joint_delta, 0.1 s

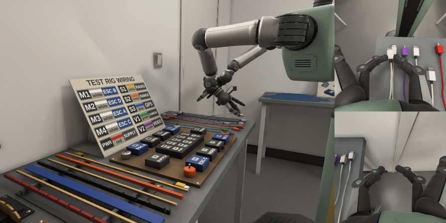R joints 97 15 -127 86 -23 -28 -140, 726 -3 82, 70 26 -67, 41 -91 6, 24, tips 0 -22 145, 23 102 129, 0 20 147, -23 102 129. L joints 92 20 -122 89 -54 48 91, 388 40 47, -65 -32 -69, -38 92 -7, 10, tips 0 16 146, 23 -103 129, 0 -12 144, -23 -103 129. Torso joints 721. Base. Camera -311 1091 317, 77 -60 -21, -61 -79 0

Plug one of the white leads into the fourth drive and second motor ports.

R482475503481509476506500t500500500i500501500m500500500r500501500 L557558509638507355573490t500486495i500500500m500518491r500500500 T503 B500500500
